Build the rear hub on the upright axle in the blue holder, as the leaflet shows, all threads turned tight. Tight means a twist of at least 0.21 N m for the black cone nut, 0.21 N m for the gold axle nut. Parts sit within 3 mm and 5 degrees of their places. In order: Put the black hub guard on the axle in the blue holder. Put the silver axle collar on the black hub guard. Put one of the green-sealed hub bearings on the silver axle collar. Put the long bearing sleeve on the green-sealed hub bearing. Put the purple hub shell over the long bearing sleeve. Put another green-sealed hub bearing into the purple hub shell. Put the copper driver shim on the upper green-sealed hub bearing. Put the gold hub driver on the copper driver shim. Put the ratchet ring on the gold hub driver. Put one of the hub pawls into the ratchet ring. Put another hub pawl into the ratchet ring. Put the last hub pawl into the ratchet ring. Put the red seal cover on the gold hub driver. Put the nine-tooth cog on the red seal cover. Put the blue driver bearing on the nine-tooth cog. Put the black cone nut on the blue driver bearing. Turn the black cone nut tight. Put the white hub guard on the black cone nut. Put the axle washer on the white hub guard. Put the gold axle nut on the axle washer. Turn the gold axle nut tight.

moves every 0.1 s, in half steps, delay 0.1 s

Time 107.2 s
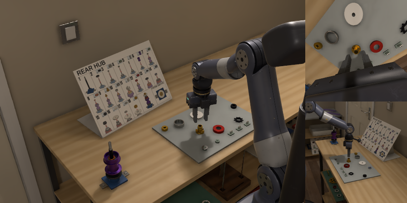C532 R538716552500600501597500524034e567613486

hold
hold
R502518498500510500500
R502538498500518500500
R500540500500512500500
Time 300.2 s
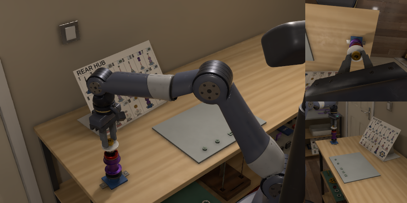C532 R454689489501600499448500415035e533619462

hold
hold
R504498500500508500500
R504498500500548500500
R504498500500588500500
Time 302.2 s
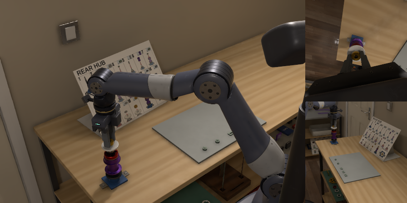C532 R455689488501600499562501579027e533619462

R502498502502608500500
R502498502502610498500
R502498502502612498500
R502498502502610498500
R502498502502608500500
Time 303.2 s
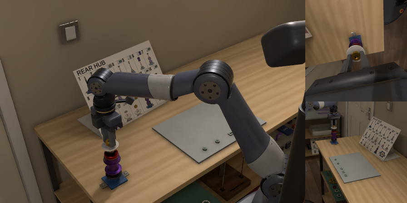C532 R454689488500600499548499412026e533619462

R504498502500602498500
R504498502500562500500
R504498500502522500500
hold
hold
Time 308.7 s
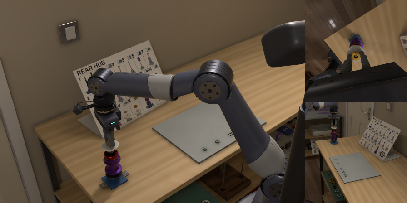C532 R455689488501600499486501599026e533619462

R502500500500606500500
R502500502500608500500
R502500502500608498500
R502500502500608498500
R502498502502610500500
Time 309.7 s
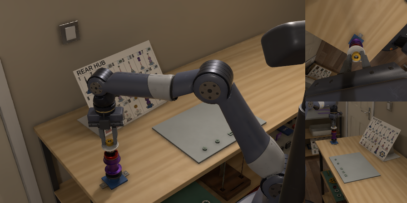C532 R455689489501600499595499468027e533619462

R502498500502610500500
R502498500502612500500
R502498500500604500500
R502500500500574500500
R502500502500536500500
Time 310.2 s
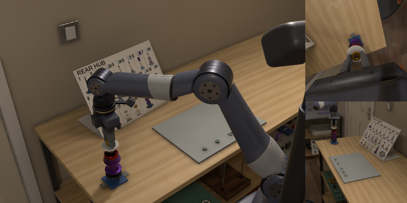C532 R455689488501600499533499406027e533619462

R502498500500514500500
hold
hold
R502498502500510500500
R502498502500518500500
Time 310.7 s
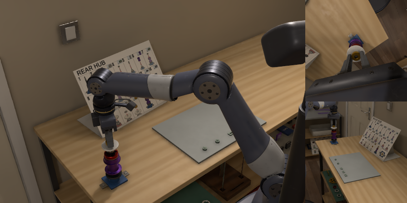C532 R455689488501600499525499403026e533619462

R504498502500518500500
R504498502500516500500
hold
hold
R502498500500502500511
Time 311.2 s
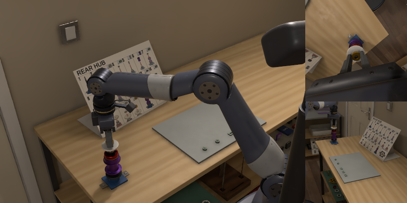C532 R455689488501600499516499401027e533619462

hold
hold
hold
R502496500
R502474500
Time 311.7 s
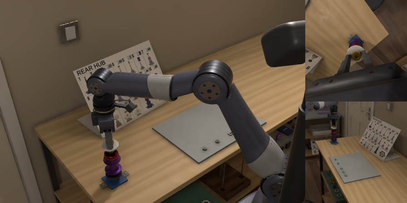C532 R454689488501600499515499401038e533619462

R506450499
R518436482
R532434461
R548444441
R555464431
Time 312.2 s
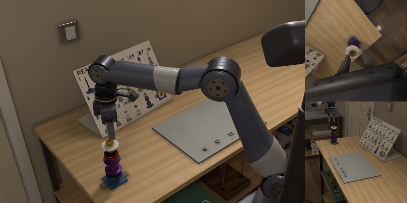C532 R461674481501600499515499401038e541613457

R551476439
R537484456
R521490476
hold
R502500500500500500500
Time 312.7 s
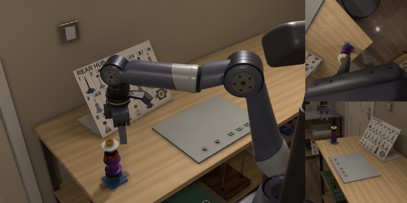C532 R468671471501600499515499401038e550608453

hold
hold
hold
hold
hold
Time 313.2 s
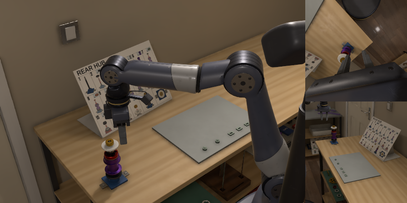C532 R468671471501600500515499401038e550608453

hold
hold
hold
hold
hold
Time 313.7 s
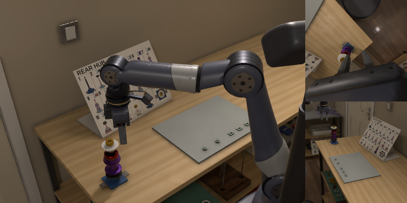C532 R468671471501600500515499401038e550608453

done
